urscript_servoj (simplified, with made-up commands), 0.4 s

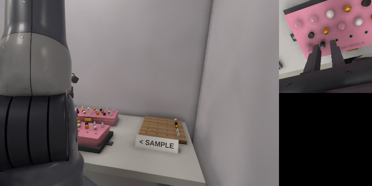R joints -56 23 106 0 51 33, 259 301 952, 0 1 -100, 40 -92 -1, 21. Torso joints 507. Base. Camera -51 -260 1174, 83 52 -19, 54 -84 6
servoj([-0.9830, 0.3998, 1.8488, 0.0031, 0.8818, 0.5689])
rq_move(205)
set_torso([0.507])
set_base([0.000, 0.000, 0.0000])

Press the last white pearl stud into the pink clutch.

servoj([-0.7311, 0.4051, 1.7956, 0.0050, 0.9321, 0.3165])
set_base([0.000, 0.000, 0.0004])
